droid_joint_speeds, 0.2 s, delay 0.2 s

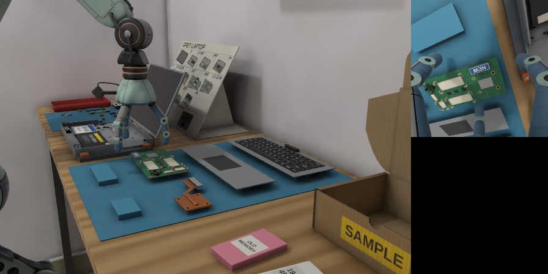R joints 32 18 109 4 47 -72, 356 -245 61, -5 -2 -100, 79 61 -6, 121, tips 0 -70 147, 59 34 147, -59 34 147. Torso joints 210. Base. Camera 99 -1183 345, 41 87 -28, 90 -43 -2

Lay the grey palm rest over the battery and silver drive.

[0.08, 0.48, -0.87, -0.09, 0.33, -0.83, 0.14, 0.000, -0.022, -0.009, 0.037, 0.021, -0.009, -0.038, 0.021, -0.011, 0.000, 0.000, 0.000, 0.00]
